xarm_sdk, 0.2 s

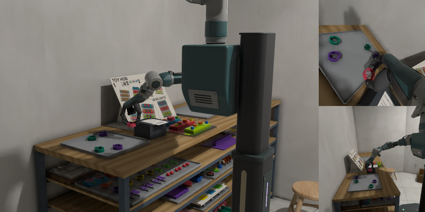R 545 -137 90, -1 0 -100, 93 38 -1, 33, tips 15 22 124, 24 71 125, 6 70 125, -10 40 59, -21 40 54. Base. Camera -500 1061 484, 58 -79 -20, -80 -59 0
arm.set_servo_cartesian([545.1, -137.4, 90.4, -179.6, 0.0, 112.2])
arm.set_gripper_position(296)
arm.move_thumb(15.0, 21.7, 124.3)
arm.move_index(23.9, 70.6, 125.3)
arm.move_middle(5.7, 69.7, 124.9)
arm.move_ring(-9.6, 39.9, 59.5)
arm.move_little(-21.1, 39.9, 53.6)
base.move(0.0, 0.0, 0.0)

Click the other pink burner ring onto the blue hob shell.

arm.set_servo_cartesian([549.3, -177.8, 117.4, -179.1, 0.0, 108.9])
arm.set_gripper_position(163)
arm.move_thumb(16.9, 47.5, 116.4)
arm.move_index(22.1, 55.7, 121.3)
arm.move_middle(5.4, 58.8, 121.3)
arm.move_ring(-9.6, 40.5, 57.8)
arm.move_little(-21.0, 40.8, 52.0)
base.move(0.0, 0.1, 0.0)
